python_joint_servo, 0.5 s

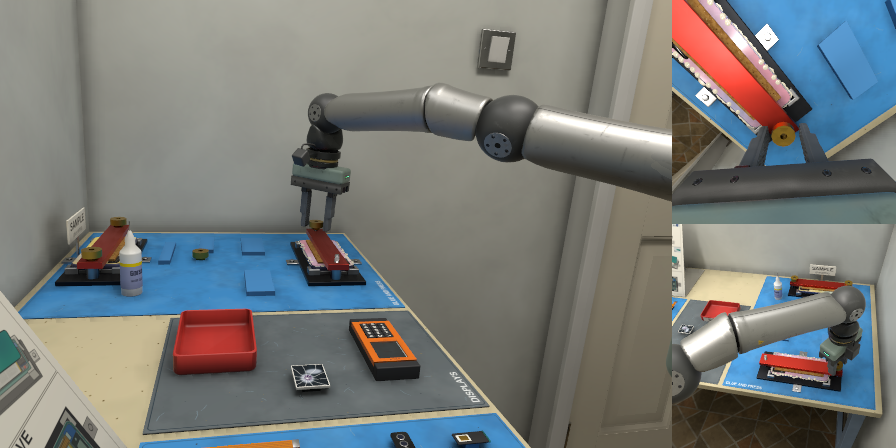R joints 43 75 -32 23 31 81 70, 532 -567 54, 4 -5 -100, 82 -58 6, 40. Torso joints 463. Base. Camera 729 413 299, -23 -94 -24, -97 22 6
arm.servo_j([0.752, 1.314, -0.560, 0.402, 0.547, 1.422, 1.224])
arm.gripper.move(0.040)
torso.move(0.463)
base.move(0.000, 0.000, 0.000)

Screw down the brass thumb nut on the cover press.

arm.servo_j([0.771, 1.301, -0.439, 0.406, 0.430, 1.408, 0.076])
